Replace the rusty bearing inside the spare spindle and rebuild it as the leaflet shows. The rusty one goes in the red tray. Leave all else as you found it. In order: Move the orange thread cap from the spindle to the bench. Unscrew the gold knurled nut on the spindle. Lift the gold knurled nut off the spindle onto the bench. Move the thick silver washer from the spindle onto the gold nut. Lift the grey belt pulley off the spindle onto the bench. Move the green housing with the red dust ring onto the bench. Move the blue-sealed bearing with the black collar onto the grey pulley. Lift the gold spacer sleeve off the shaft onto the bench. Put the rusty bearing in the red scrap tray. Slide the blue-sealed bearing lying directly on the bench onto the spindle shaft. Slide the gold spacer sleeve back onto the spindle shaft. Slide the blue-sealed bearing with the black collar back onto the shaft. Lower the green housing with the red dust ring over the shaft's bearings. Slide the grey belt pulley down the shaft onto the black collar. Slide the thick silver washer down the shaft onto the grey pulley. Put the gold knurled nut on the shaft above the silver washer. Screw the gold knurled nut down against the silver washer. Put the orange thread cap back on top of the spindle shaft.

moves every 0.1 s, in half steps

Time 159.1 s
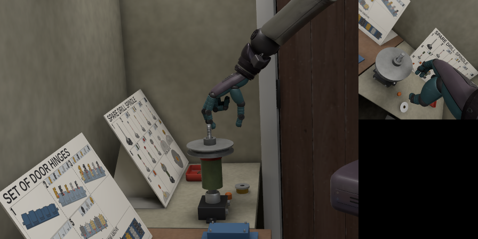C512 R526586616500600500400500507053t515513624i524580625m506581625r490540566l478540559e599485560

R551608579500512500500
R545616571500510500500
R539624557501508501500e475550595
R529630545501506501500e478556598
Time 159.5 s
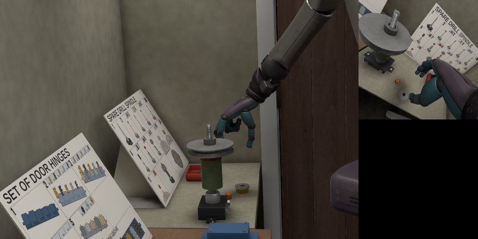C512 R534605628500600499401500513052t515513624i524580625m506581625r490540566l479539560e595491575

R522628529
R515610517
R509586508501502499500
R504550501
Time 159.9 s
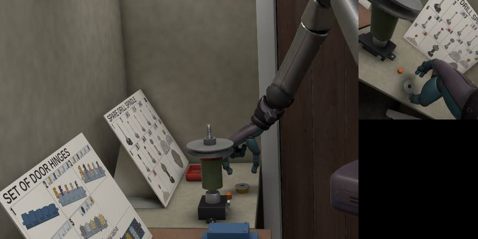C512 R536624632500600500401500515052t515513624i524580625m506581625r490540566l479539560e593501589

R501524499
R501506499
hold
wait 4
R499498499
